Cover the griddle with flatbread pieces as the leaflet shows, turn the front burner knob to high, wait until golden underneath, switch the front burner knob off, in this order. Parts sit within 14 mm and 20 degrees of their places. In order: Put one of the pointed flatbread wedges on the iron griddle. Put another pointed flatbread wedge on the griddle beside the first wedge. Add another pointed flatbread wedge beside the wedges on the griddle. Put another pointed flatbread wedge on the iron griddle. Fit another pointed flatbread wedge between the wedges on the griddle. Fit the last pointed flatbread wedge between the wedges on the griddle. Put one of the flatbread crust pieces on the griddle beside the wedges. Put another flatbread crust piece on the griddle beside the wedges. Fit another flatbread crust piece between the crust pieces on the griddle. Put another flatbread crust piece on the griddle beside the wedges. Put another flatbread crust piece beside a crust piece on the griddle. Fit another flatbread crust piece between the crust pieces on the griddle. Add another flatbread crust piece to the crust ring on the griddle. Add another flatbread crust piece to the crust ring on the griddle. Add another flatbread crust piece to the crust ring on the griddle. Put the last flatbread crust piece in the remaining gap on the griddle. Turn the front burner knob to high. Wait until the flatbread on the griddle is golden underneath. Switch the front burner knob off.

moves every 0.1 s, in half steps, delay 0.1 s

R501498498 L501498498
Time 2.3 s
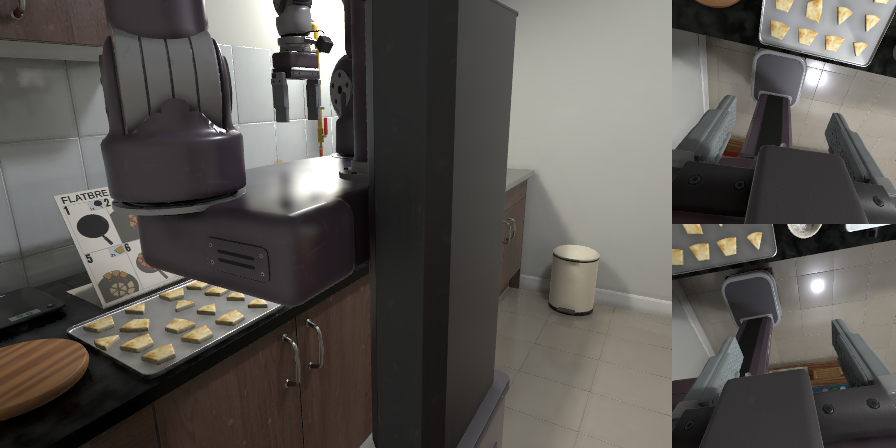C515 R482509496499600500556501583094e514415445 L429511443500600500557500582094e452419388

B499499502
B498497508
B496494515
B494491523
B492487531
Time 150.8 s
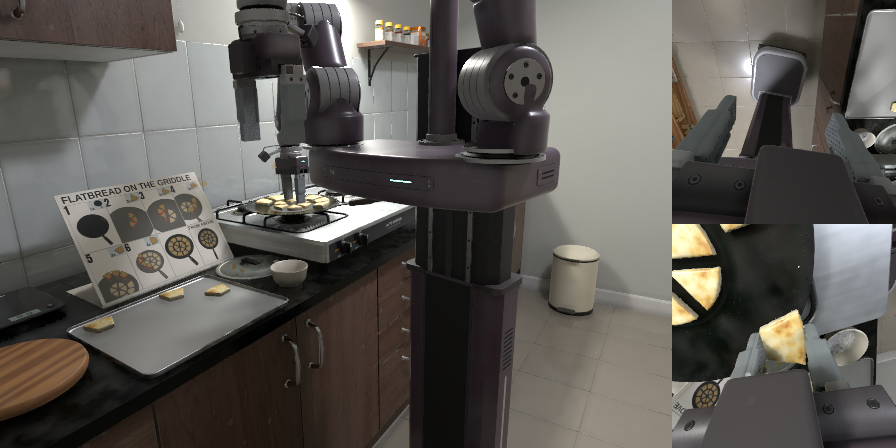C515 R470570580503600493571493430042e480452549 L480511409500600500433500574094e540421420

R538498564496524491500
R531498548498516495500
R517498527
hold
hold
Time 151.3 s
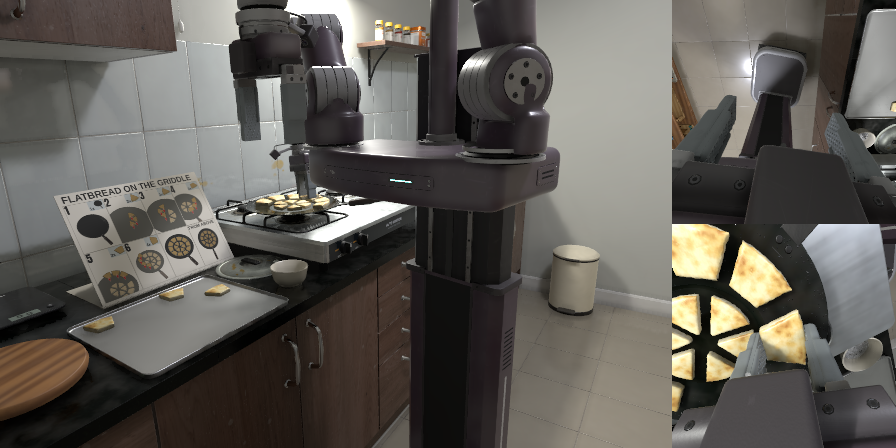C515 R477571593507599489558487420042e485458557 L480511409500600500433500574094e540421420

hold
R501498498
hold
R501506498
R501522494
R500530491500498500500
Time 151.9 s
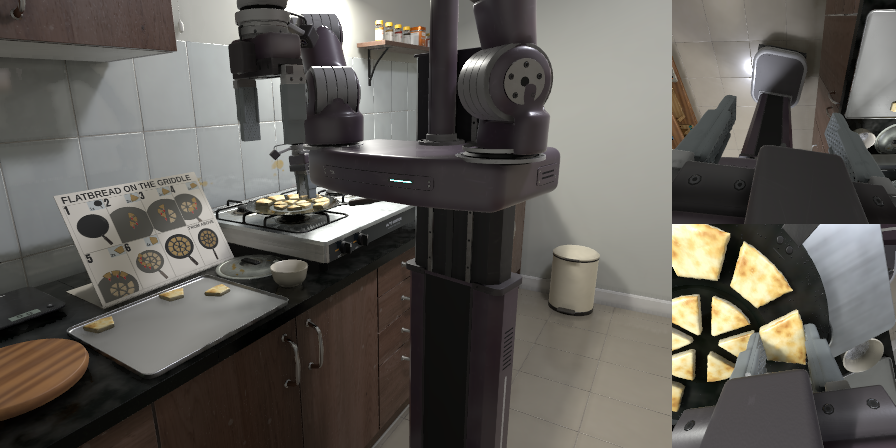C515 R477571593507599489558487420042e484459557 L480511409500600500433500574094e540421420

R500528491
R501522494
R502518496
R502512496
hold
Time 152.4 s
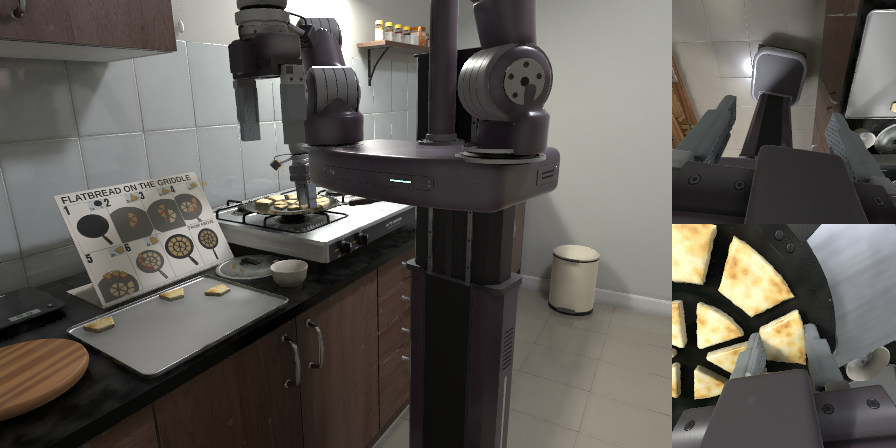C515 R477579591508599489559487420042e484464559 L480511409500600500433500574094e540421420

R501500498502498501510
R501500498500498500507
R499500497500500500500
R499498497
R501484498
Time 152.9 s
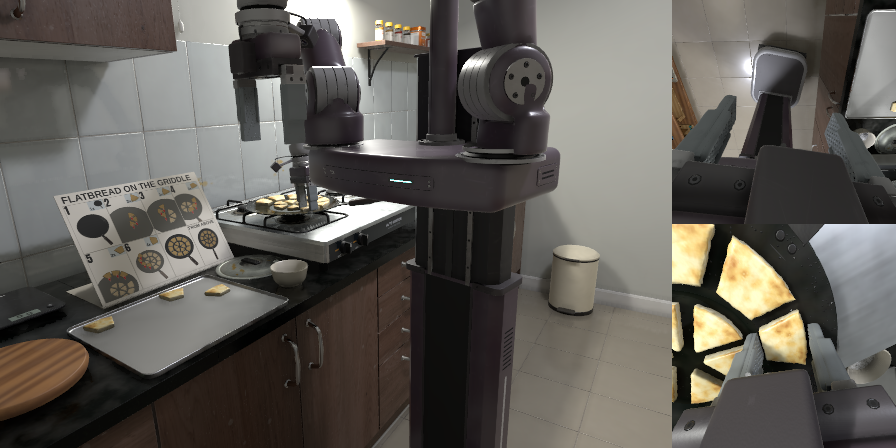C515 R478580591508599490560487421049e484464560 L480511409500600500433500574094e540421420

R499462497
R484452487504500502500
R459458462506500506500
R438470441510500507500
R428488431510500507500
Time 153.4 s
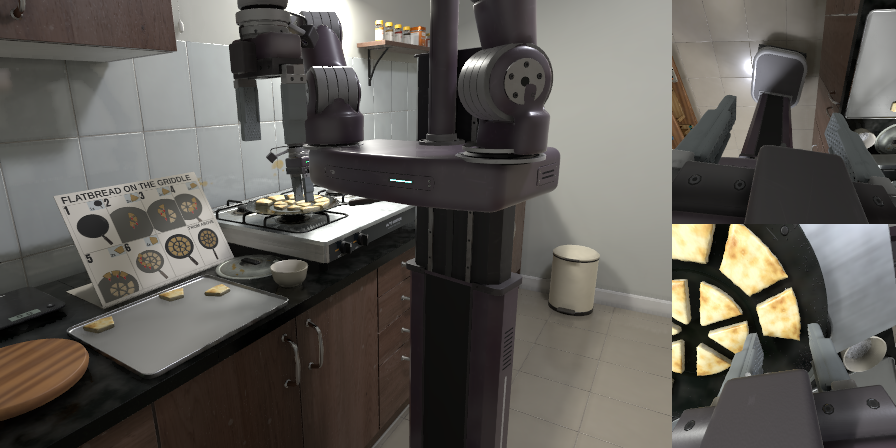C515 R473571588505600492560491420049e482456554 L480511409500600500432500574094e540421420

R422498426510498507506
R421502423506498506500
R424502422502500505500
R426504423500500504500
R425510420
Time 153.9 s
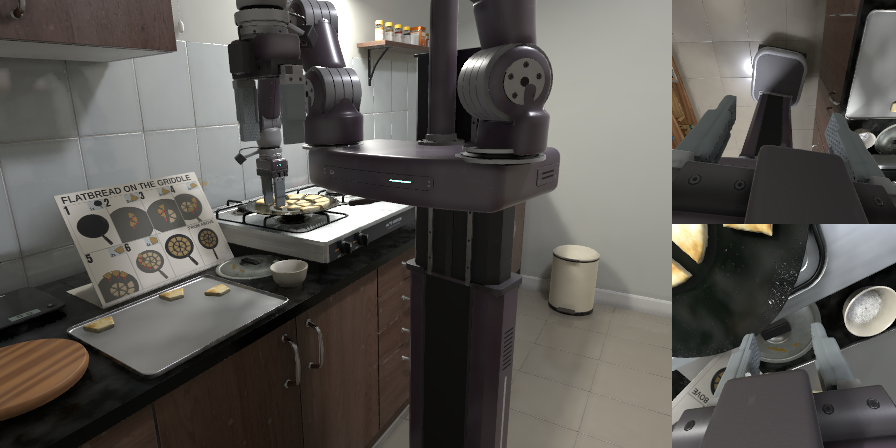C515 R453570569501600500560500420055e470450542 L480511409500600500433500574094e540421420

R424516422
R426526423499498502500
R428534427
R431542430
R431550430
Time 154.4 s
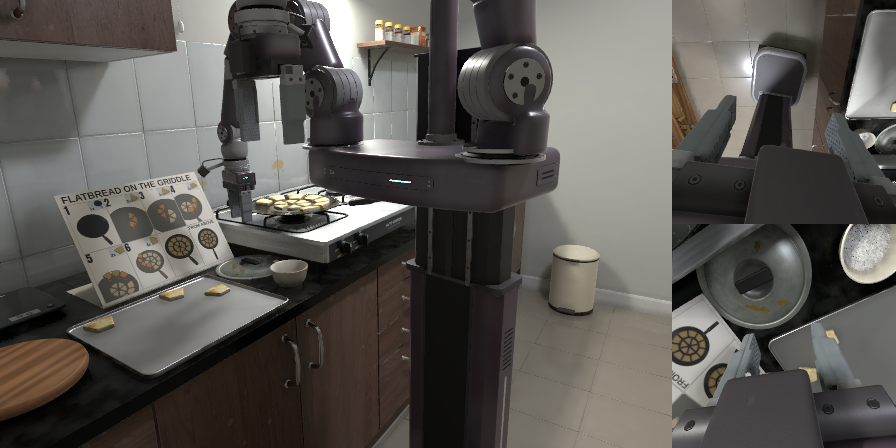C515 R433576548500600501561500421055e455454531 L480511409500600500433500574094e540421420

R434552432
R435552431
R434552432499498502500
R434554432
R436552433
